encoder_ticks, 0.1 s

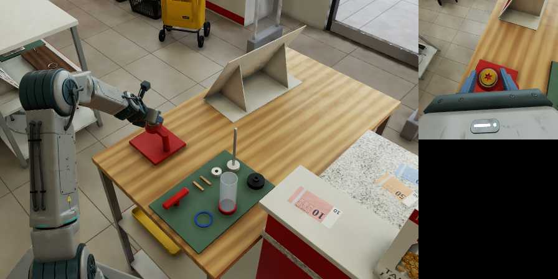R joints -29 38 -19 104 -27 1 -135, 699 124 132, 65 -1 -76, -2 -100 0, 52. Torso joints 563. Camera -179 -423 1044, 66 25 -71, 36 -93 0
1723,2480,1834,3228,1743,2059,515,52,563

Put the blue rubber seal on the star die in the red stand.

1733,2458,1844,3236,1736,2070,510,52,563
